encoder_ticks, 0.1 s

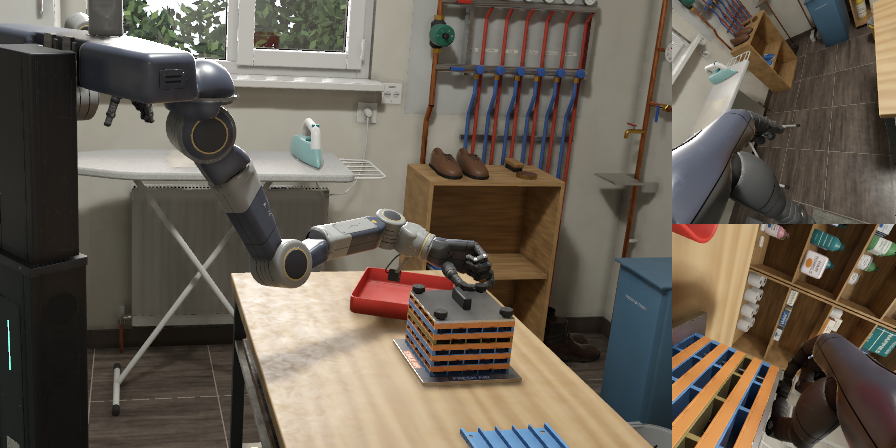R joints 23 35 -24 57 -59 -65 5, 583 -504 133, -25 -90 -34, 96 -27 0, 13, tips 18 27 106, 18 66 108, 6 44 74, -10 40 66, -22 39 59. L joints -94 -66 144 125 79 -113 19, 336 358 363, 0 0 -100, -100 0 0, 96, tips 15 12 123, 21 -106 124, 4 -106 125, -13 -107 122, -28 -104 102. Torso joints 657. Base. Camera -905 -1399 746, 72 63 -28, 67 -74 6
2309,2450,1778,2692,1374,1313,2110,13,18,27,106,18,66,108,6,44,74,-10,40,66,-22,39,59,974,1294,3684,3467,2949,764,2258,96,15,12,123,21,-106,124,4,-106,125,-13,-107,122,-28,-104,102,657,0,0,2048

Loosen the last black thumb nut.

2309,2450,1778,2692,1374,1313,2109,8,18,33,105,18,62,106,6,44,74,-10,40,66,-22,39,60,974,1294,3684,3467,2949,764,2259,96,15,12,123,21,-106,124,4,-106,125,-13,-107,122,-28,-104,102,657,0,0,2048
